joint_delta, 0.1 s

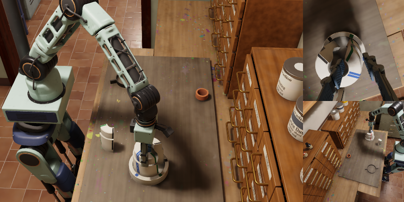R joints 15 31 -23 101 15 50 -37, 446 -267 153, 0 0 -100, -14 -99 0, 48. Torso joints 426. Base. Camera 505 -1073 1204, -4 72 -70, 100 5 0

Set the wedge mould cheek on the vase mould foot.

R494477493499489522510500 B500500500
